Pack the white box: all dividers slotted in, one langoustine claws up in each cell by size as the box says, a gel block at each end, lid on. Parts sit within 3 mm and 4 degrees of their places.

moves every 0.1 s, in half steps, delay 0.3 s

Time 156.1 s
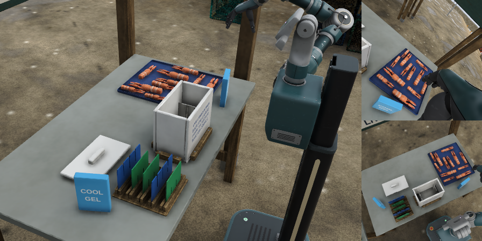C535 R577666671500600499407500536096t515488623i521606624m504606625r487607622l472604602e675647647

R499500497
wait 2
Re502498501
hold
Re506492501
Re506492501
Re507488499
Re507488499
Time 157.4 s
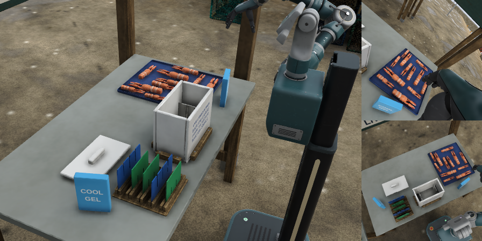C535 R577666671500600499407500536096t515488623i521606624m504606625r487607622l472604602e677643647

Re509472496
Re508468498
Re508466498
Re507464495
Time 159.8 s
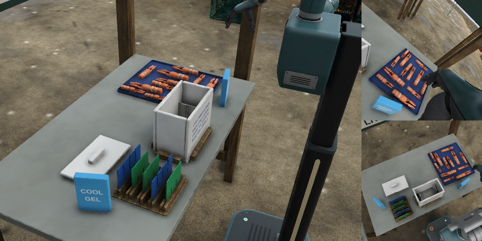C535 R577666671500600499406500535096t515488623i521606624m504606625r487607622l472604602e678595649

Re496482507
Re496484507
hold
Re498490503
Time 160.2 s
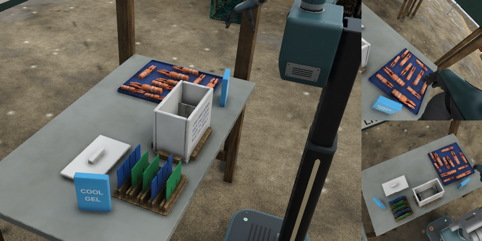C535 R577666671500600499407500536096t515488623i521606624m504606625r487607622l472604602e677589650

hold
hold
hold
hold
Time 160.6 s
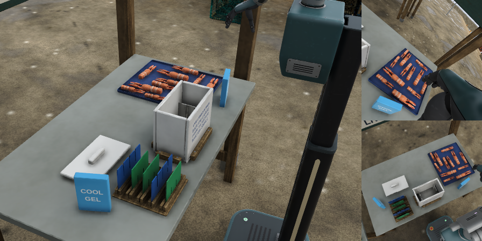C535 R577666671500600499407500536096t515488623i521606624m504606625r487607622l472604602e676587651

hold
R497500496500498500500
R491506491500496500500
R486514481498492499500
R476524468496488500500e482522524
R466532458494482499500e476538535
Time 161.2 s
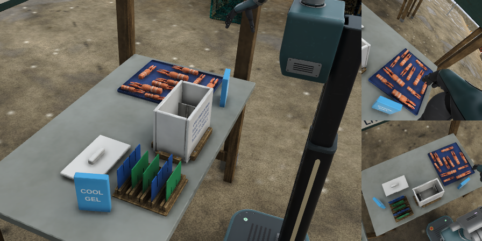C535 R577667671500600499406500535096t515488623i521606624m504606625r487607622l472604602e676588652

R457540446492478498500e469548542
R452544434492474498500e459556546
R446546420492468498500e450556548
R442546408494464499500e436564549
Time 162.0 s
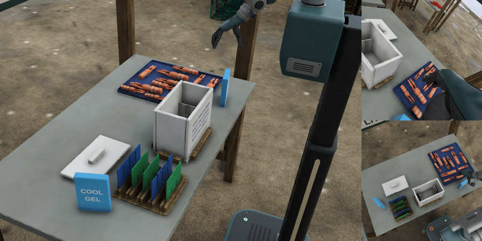C535 R560683646504599491400504500096t515488623i521606624m504606625r487607622l472604602e658607668

R458528371498452503500e394558521
R465522370500450504500
R470516373503450506500
R479514378503452506500e395542499
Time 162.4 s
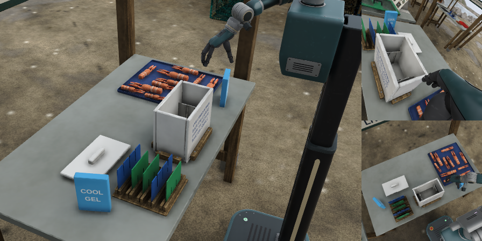C535 R549690621507599490406503467096t515488623i521606624m504606625r487607622l472604602e638621675

R487510387503456506500e401532493
R492506399505460507500e408524488
R498504409505462507500e419522485
R501502420505466507500e429516483
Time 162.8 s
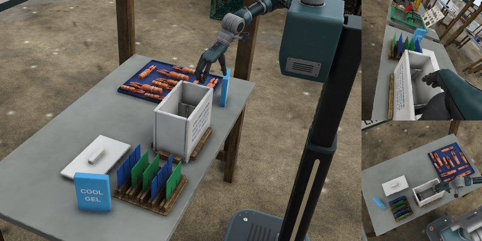C535 R544693597506600494422501437096t515488623i521606624m504606625r487607622l472604602e615630675

R502502435503472506500e443512484
R504500447502480505500e457506487
R504500463503486504500
R504498477501490503500
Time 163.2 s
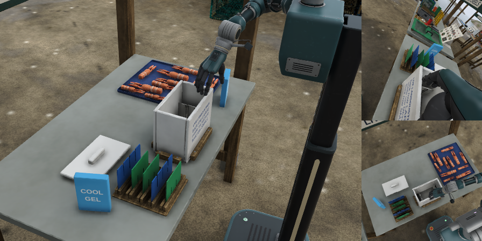C535 R544694582502600499439500421096t515488623i521606624m504606625r487607622l472604602e600634671

R504500489502496501500
hold
hold
hold
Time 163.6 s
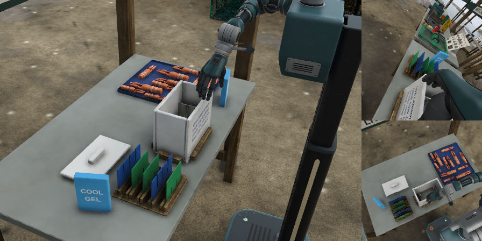C535 R544694577500600500445500416096t515488623i521606624m504606625r487607622l472604602e595634669

hold
hold
R500500496
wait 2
R502498497
hold
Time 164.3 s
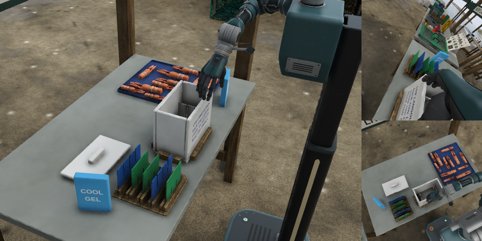C535 R544694576500600500445500416096t515488623i521606624m504606625r487607622l472604602e594635669

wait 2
Ri501500500r500494501l500499500
Ri502500500m501500500r500467498l502482507
Rm502500500r502439474l505451500
Ri502500500m502500500r502446453l507438474
Rr504472453l505458452
Rl503486463
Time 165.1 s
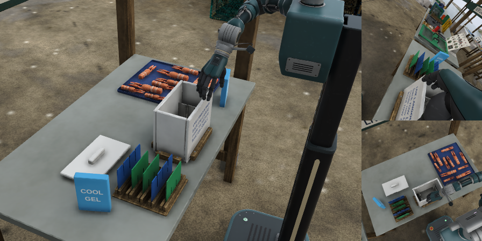C535 R544694576500600500445500416096t515488623i523605624m505606625r486568617l473580609e594635669

Rr500499492l500502483
Rr500500498l500501496
Rr500501496l501500496 B498501504
B491504517
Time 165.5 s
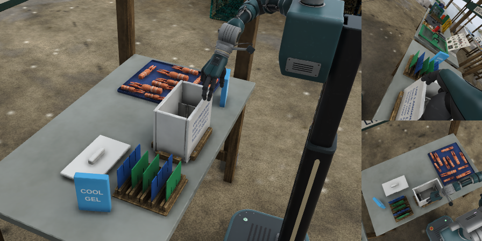C535 R544694576500600500445500416096t515488623i524605624m506606625r490540571l478538564e594635669

R502500497r500500498 B482508536
Rr500500499 B473511553
B468513561
B468513560
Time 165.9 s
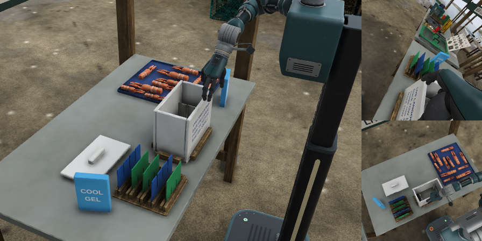C535 R545694574500600500447500415096t515488623i524605624m506606625r490540567l479539559e592635666

B474511549
B484506531
hold
hold
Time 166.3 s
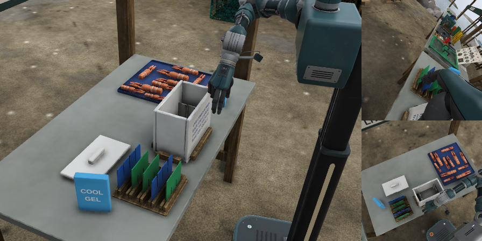C535 R552694551500600500462500408096t515488623i524605624m506606625r490540566l479539559e583635650

hold
hold
hold
hold
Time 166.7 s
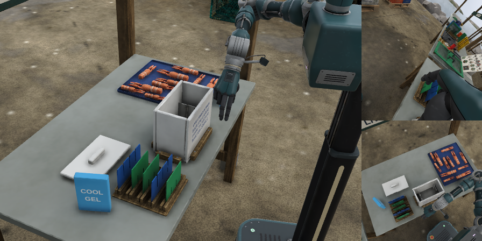C535 R554694548500600500465500406096t515488623i524605624m506606625r490540566l479539559e582635649

hold
hold
hold
R495504493500506500500t500504501i500493501m500496500
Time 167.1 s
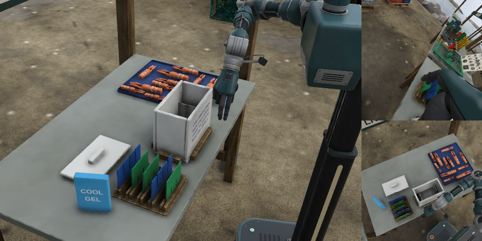C535 R554694547500600500465500406096t515488623i524605624m506606625r490540566l479539559e582635649

R484508487500514500500t500510501i500487501m500490500
R467518477500528500500t500511501i500486500m500488500
R453526469500542500500t500513500i500489500m500488500
R444534464500550500500t500512500i500488500m500488500
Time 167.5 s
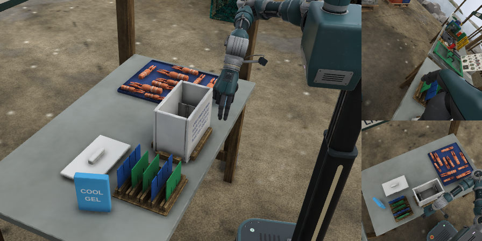C535 R553694547500600500463500407096t515490624i524600625m506604625r490540566l479539559e581636648

R439536461500554500500t500512500i500487500m500488500
R437536460501556503500t500513500i500488500m500488500
R436536459501556503500t500511500i500488500m500488500
R437538460501556503500t500510500i500488500m500488500
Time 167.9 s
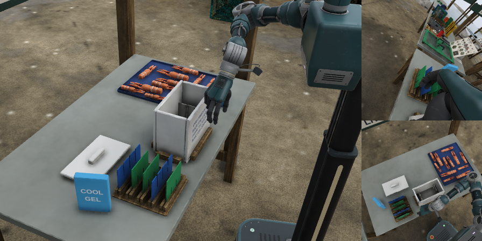C535 R543700541501600500438500422064t515507624i524583625m506587625r490540566l479539559e576647639

R437538460500556500500t500509500i500492500m500488500
R437538460500556500500t500510500i500494500m500490500e474546419
R435536461500556500500t500509500m500495500e474540415
R437538460502556501500t500504500m500497500e476538411
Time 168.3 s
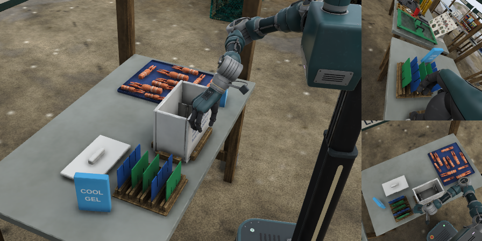C535 R530708533500600500413500451035t515520624i524568626m506572625r490540566l479539559e570659625

R437538460502556501500t500500499i500499500e479536406
R437536460501556503500t500504499i499497499m500496499r500500499e482530401
R436536462501554503500t500502500i499500500m500499500r500500499e486522398
R441536462502552501500t500503500i500499500m500499500e487514396
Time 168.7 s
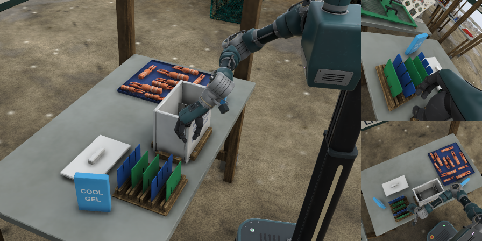C535 R517715526501600500401501488020t515529624i524563626m506564626r490540566l479539559e565667607

R448532466500548500500t500499500i500501500m500501500r500500501e488506402
R462524474500536500500t500499500e487498424
R475514484500522500500i500501500e488490452
R489506491501510503500e490492476
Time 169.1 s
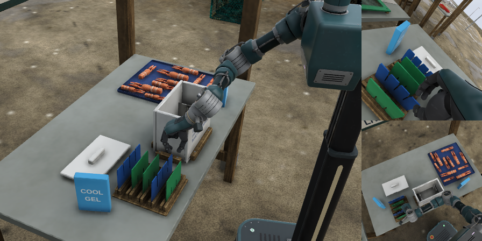C535 R503723518501600500404501529016t515531624i523562625m506562625r490540566l479539559e563670587

hold
hold
R502498501500500500500
hold
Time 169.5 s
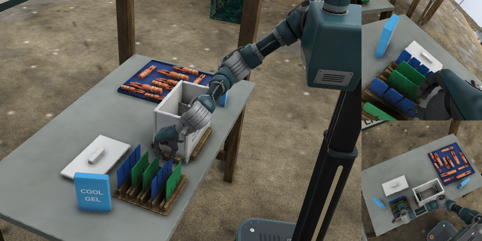C535 R499725515500600500408500539018t515530624i523563625m506563625r490540567l479539559e561669580

R501504498
R501512494e497494494
R502522492e491490491
R500532491e493492487
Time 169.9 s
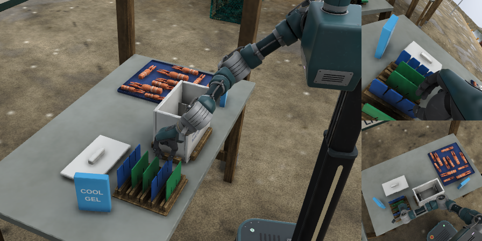C535 R499725516500600500408500539018t515530624i523563625m506563625r490540567l479539559e561669580

R498534495e499500486
R499530497
R503518499
R503508499
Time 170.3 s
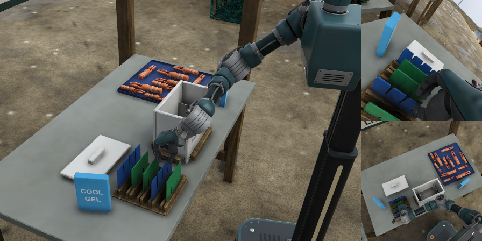C535 R499730514500600500408500539018t515530624i523563625m506563625r490540567l479539559e560668578

hold
hold
hold
hold
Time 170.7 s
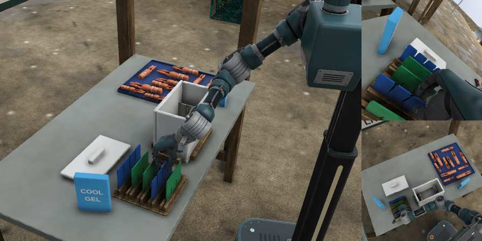C535 R499734514500600500408500539018t515530624i523563625m506563625r490540567l479539559e561668578

hold
R502498501
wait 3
Rt500504500i500496500m500496500
hold
Ri500495500m500495500
Rt500503500i500495500m500495500
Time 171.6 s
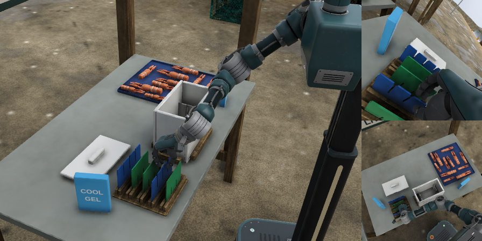C535 R499734514500600500408500539016t515531624i523562625m506562625r490540567l479539559e561668578

Rt500503500i500495500m500495500
Rt500503500i500495500m500495500
Rt500503500i500495500m500495500
Rt499503500i500496500
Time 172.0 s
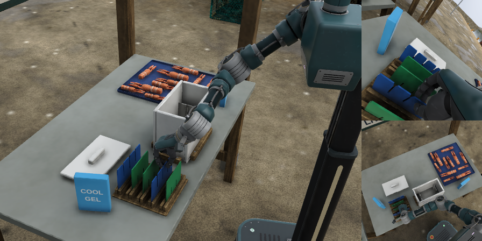C535 R499734514500600500408500539005t515536624i524556625m506556625r490540567l479539559e561668578

R503492499t500502499i500499499m500499499r500500499
R503478499t501508497i499497498m500498498r500500498l500501499
R501450498t501513495i498495497m500495497r500500497l500500497e484482512
R501418498t501513495r500500497l501500497e471466518
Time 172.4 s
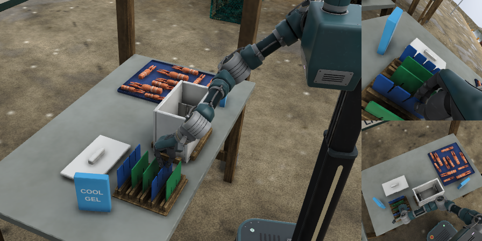C535 R499733514500600500408500539001t515536624i524552626m506552626r490540566l479539559e561668578

R503394499t501512496i499494498m499494497r500500497l501500497e462448522
R503382499r500500497e463444521
R503378499r500500497l500500498e467448514
R503378499i498493497r500500497l500500498e473452508
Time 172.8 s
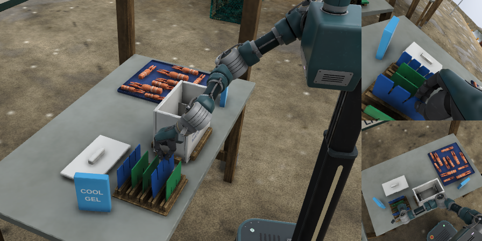C535 R499716514499600500408500539000t516539623i524553625m506552625r490540562l479539556e556663582

R503378504e475452509
R505380512r500501497l500501498e475450511
R510394535e481454533
R514412565502500501500e485444567
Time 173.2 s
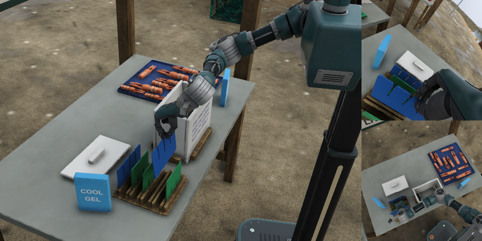C535 R499695515499600500408500539000t515539624i524552625m506552625r490540559l479539553e550652584

R519442593501502503500r500501499l500501499e492432601
R523470611501502503500e503426618
R526490618502502501500e522450620
R525498619502502501500r499501499l500501499e540478614
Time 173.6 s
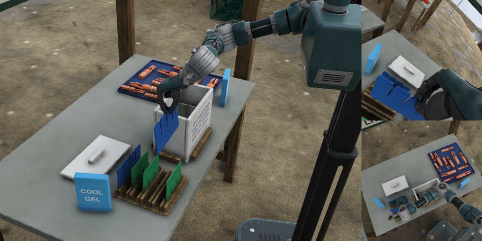C535 R501677526498600500408498539000t515539624i523552625m506552625r490541557l478540552e547641596

R524500617502502501500e551490609
R524500617501502503500
R525498615503502504500
R525500615
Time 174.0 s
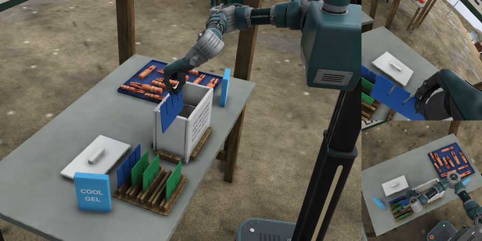C535 R506676554497600501409497541000t515539624i523552625m506552625r490542556l478542551e554634620

R522500616503502502500e582484591
R522500616
R522516608502502501500
R520544596501502503500
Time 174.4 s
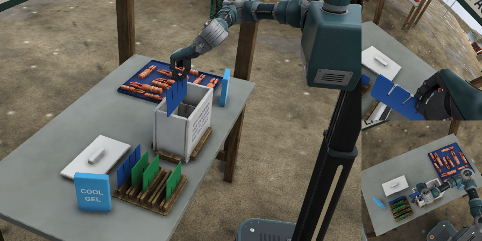C535 R511676578495600502409494542000t515539624i523552625m506552625r490542556l478542551e569633640

R515574568
R508592534502502501500
R502588508
R499566497
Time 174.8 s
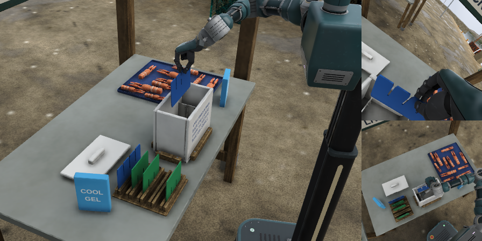C535 R514684595494600503410493542000t515539624i523552625m506552625r490542556l478542551e586633652

R502536497
R504514497
hold
hold
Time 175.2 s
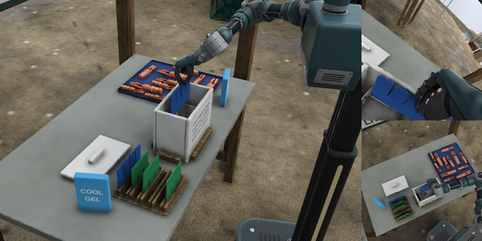C535 R514698596494600503410494543000t515539624i523552625m506552625r490542556l478542551e588638651

hold
hold
hold
hold
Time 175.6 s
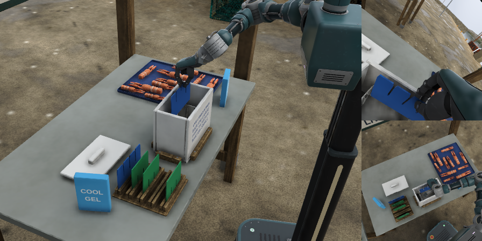C535 R514698596494600503410493543000t515539624i523552625m506552625r490542556l478542551e588639651

R502498497
hold
hold
R499504497495496504500
